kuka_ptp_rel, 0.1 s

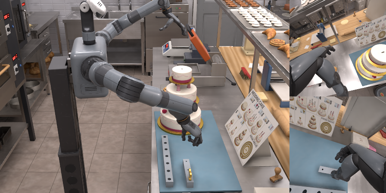R joints 68 85 -93 104 -111 41 -106, 512 -277 207, -15 26 -96, 90 -37 -24, 38, tips 17 19 124, 26 74 125, 6 74 125, -13 40 67. L joints 45 84 -14 88 92 -94 23, 560 456 540, -24 -22 -95, -97 -5 26, 96, tips 17 37 106, 32 -130 106, 6 -131 107, -20 -130 104. Torso joints 923. Base. Camera 148 -1612 1138, 10 89 -45, 99 -12 -2

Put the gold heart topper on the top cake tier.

R: PTP_REL {A1 -1.20, A2 1.28, A3 -0.54, A4 0.11, A5 -3.45, A6 -2.78, A7 -1.58}
R: GRIP(37.7)
L: PTP_REL {A1 -1.30, A2 1.11, A3 1.68, A4 0.10, A5 0.43, A6 1.20, A7 -4.11}
